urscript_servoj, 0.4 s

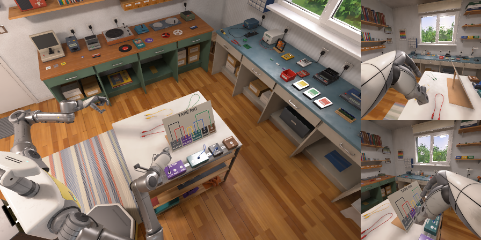R joints 27 61 -11 139 38 -65 82, 605 -264 406, 43 57 -70, 90 -22 38, 15, tips 16 29 123, 18 72 123, 7 47 80, -11 44 71. L joints 23 81 -19 136 35 -44 96, 605 259 406, 43 -56 -71, -90 -22 -38, 14, tips 16 -29 122, 18 -72 124, 7 -47 80, -11 -44 71. Torso joints 798. Base. Camera 285 -712 1408, 45 41 -79, 66 -75 -2
servoj([0.4772, 1.0723, -0.1971, 2.4201, 0.6708, -1.1399, 1.4372]) # right
rq_move(219) # right
set_thumb([0.016, 0.029, 0.123]) # right
set_index([0.018, 0.072, 0.123]) # right
set_middle([0.007, 0.047, 0.080]) # right
set_ring([-0.011, 0.044, 0.071]) # right
servoj([0.4014, 1.4064, -0.3275, 2.3684, 0.6151, -0.7698, 1.6745]) # left
rq_move(219) # left
set_thumb([0.016, -0.029, 0.122]) # left
set_index([0.018, -0.072, 0.124]) # left
set_middle([0.007, -0.047, 0.080]) # left
set_ring([-0.011, -0.044, 0.071]) # left
set_torso([0.798])
set_base([0.000, 0.000, 0.0000])

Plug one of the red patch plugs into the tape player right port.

servoj([0.4741, 1.0736, -0.1939, 2.4225, 0.6717, -1.1397, 1.4374]) # right
set_thumb([0.016, 0.028, 0.122]) # right
set_index([0.017, 0.072, 0.123]) # right
set_middle([0.006, 0.047, 0.079]) # right
set_ring([-0.011, 0.044, 0.070]) # right
servoj([0.3991, 1.4072, -0.3249, 2.3716, 0.6137, -0.7706, 1.6764]) # left
rq_move(220) # left
set_middle([0.007, -0.048, 0.081]) # left
set_base([0.016, 0.082, -0.1282])
